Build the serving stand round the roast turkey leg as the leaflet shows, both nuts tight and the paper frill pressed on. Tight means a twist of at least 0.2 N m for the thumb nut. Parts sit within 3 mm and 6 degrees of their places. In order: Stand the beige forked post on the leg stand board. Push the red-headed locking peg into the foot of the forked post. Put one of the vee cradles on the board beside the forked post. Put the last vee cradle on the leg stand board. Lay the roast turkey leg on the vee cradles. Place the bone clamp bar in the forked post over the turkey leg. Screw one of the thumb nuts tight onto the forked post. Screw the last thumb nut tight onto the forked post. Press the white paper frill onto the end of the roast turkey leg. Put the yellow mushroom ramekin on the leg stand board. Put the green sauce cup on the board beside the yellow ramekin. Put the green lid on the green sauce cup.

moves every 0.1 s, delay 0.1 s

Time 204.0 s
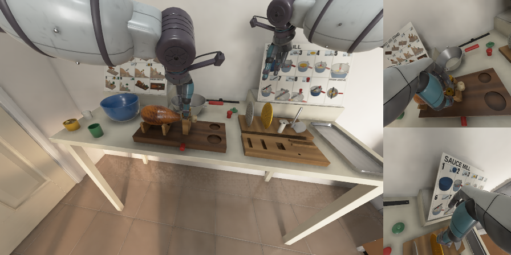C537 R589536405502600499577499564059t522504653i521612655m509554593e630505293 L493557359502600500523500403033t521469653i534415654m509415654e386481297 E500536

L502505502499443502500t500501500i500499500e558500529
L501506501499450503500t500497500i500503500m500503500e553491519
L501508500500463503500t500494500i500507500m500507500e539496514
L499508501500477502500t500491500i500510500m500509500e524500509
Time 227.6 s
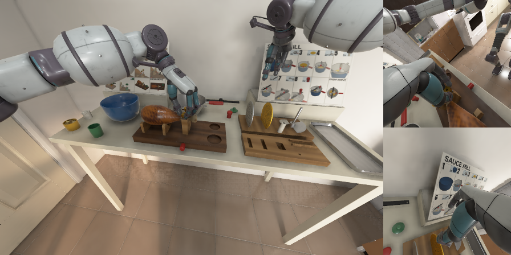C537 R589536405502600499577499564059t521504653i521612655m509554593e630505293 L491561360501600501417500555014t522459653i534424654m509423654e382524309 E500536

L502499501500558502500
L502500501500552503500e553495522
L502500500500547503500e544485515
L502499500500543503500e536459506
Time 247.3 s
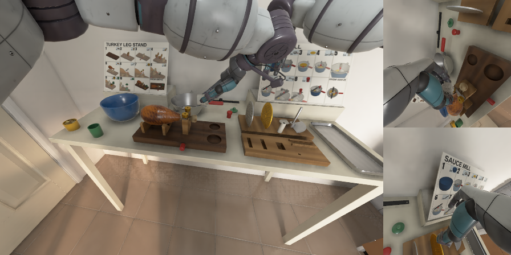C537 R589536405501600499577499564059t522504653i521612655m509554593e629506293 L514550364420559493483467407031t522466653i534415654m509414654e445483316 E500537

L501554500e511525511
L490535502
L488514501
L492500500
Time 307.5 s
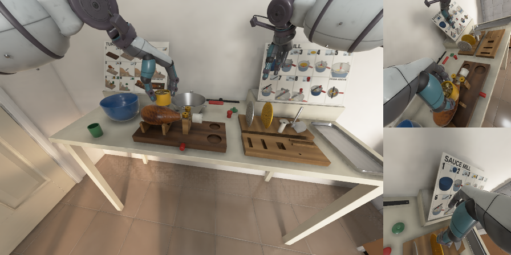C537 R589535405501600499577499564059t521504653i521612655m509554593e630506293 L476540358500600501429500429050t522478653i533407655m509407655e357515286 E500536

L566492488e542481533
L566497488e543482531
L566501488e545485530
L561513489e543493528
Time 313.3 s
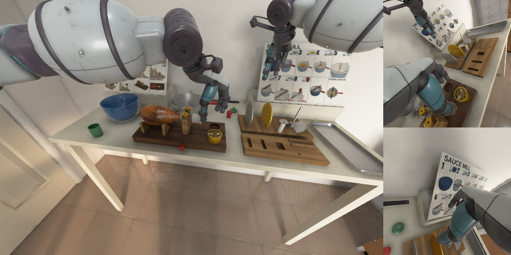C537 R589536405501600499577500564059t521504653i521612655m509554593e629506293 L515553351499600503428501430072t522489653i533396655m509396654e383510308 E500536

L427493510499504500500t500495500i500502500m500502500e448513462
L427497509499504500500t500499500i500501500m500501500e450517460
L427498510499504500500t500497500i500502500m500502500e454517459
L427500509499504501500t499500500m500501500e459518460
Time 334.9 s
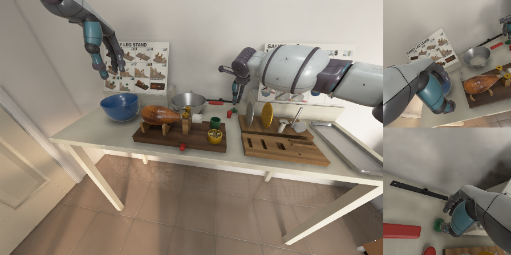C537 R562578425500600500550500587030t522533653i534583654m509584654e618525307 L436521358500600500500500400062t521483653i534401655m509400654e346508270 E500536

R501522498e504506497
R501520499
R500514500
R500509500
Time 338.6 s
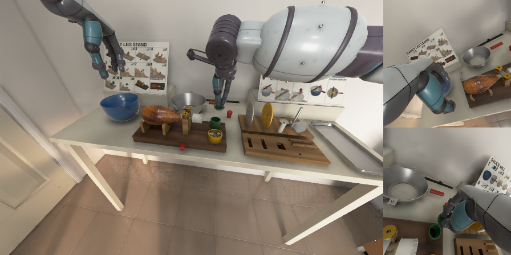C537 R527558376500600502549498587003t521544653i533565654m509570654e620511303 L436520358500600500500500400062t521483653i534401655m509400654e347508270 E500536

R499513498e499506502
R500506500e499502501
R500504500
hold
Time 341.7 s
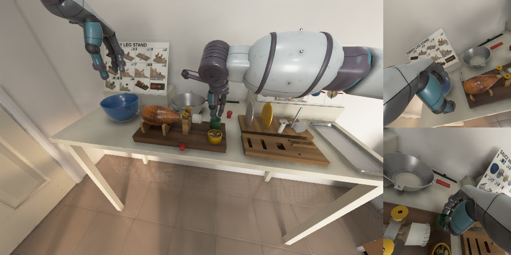C537 R524570372503600498549501587024t521536653i534580654m509580654e618516306 L436521358500600500500500400062t521483653i534401655m509400654e346508270 E500536

hold
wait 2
R500500500500501500500
hold
R500499500500500500500
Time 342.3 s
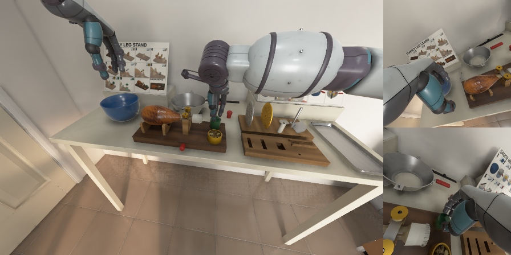C537 R524570372503600498550501587025t521535653i533580654m509581654e617516306 L436521358500600500500500400062t521483653i534401655m509400654e346508270 E500536

R500493500
R502484498
R510473490e511485489
R521465481e520483481
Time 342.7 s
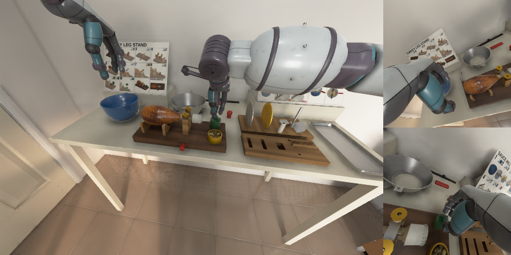C537 R525567371503600498549501587025t521535653i533580654m509581654e618515305 L436521358500600500500500400062t521483653i534401655m509400654e346508270 E500536

R530459472e527482474
R534459468e531485470
R536460467e531487468
R535462469e529489468
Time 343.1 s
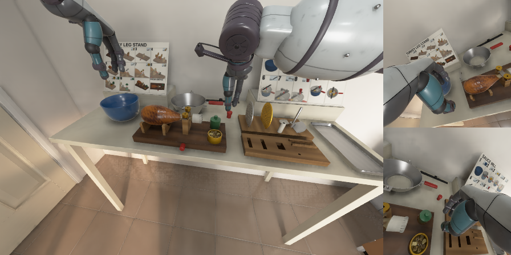C537 R537551361502600499549500587025t521535653i533580654m509581654e627508296 L436521358500600500500500400062t521483653i534401655m509400654e346508270 E500536

R528468474e524492473
R521476481e516493480
R512486489
R507493494
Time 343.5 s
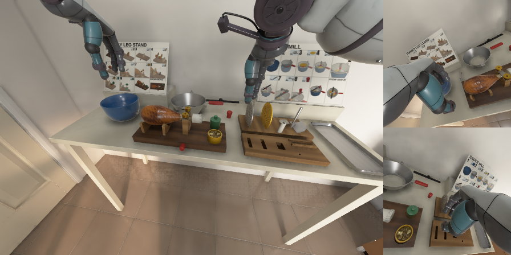C537 R547539351502600499549500587025t521535653i533580654m509581654e637505285 L436521358500600500500500400062t521483653i534401655m509400654e346508270 E500536

R502498498
R501499500
hold
hold
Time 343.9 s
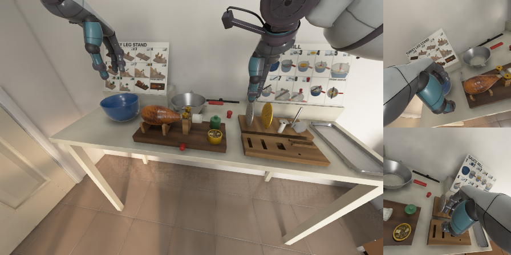C537 R548538350503600498550501587025t521535653i533580654m509581654e639504283 L436521358500600500500500400062t521483653i534401655m509400654e346508270 E500536

hold
hold
hold
hold
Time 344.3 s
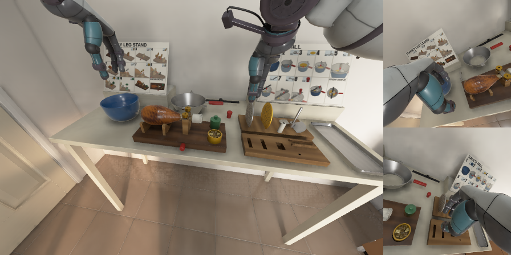C537 R548538350503600498550501587025t521535653i533580654m509581654e639504283 L436521358500600500500500400062t521483653i534401655m509400654e346508270 E500536

hold
hold
hold
hold
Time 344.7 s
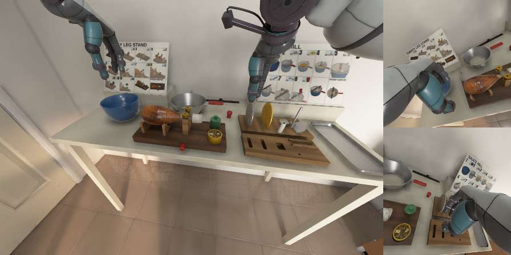C537 R548538350503600498550501587025t521535653i533580654m509581654e639504283 L436521358500600500500500400062t521483653i534401655m509400654e346508270 E500536

done
